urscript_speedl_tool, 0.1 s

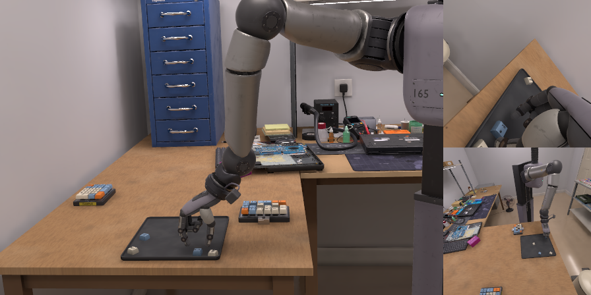R -73 430 1050, 1 100 0, -99 1 17, 18, tips 12 18 105, 13 61 106, 5 37 62, -8 34 55. Base. Camera 464, -1 21 98, 100 5 0

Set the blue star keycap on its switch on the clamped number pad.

speedl(in_tool([0.000, 0.001, 0.049, -0.08, 0.03, -0.09]), a=5)
rq_move(225)
set_thumb([0.000, 0.010, 0.000])
set_index([0.000, 0.000, 0.000])
set_middle([0.000, 0.000, 0.000])
set_ring([0.000, 0.000, 0.000])
set_base([0.000, 0.000, 0.00])
